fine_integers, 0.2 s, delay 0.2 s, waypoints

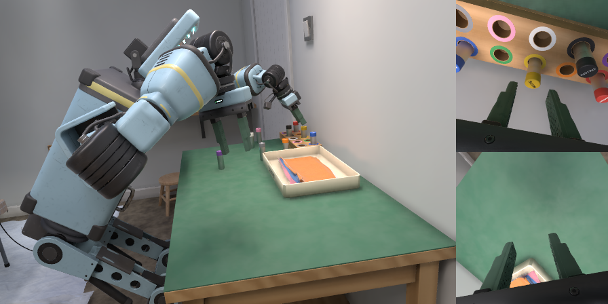R 398 -407 986, 14 -7 -99, -87 47 -16, 45. L 722 166 902, 48 1 -88, 0 100 1, 40. Base. Camera 331 -1109 1178, 7 96 -27, 99 -10 -11
39806,-40739,98621,-15610,26207,-2049,4481,72242,16639,90249,-12,26460,84,3965,0,0,0

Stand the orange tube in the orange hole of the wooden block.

39801,-40739,98625,-15758,26046,-2053,4481,70555,14949,90913,-9,26466,110,3965,-36,3,1
